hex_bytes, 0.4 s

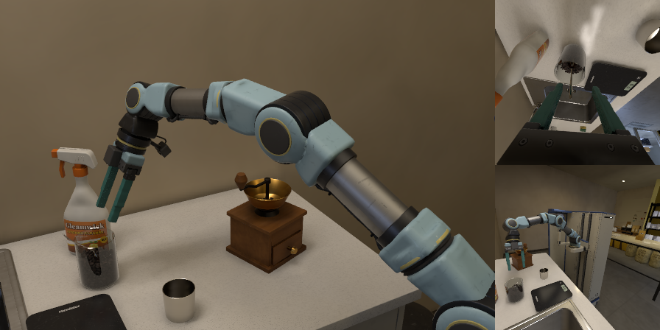R -293 567 1018, -38 90 -21, 55 4 -84, 58. Camera 752, 0 42 91, 100 0 0

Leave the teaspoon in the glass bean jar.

8008A76747E6AF0811000
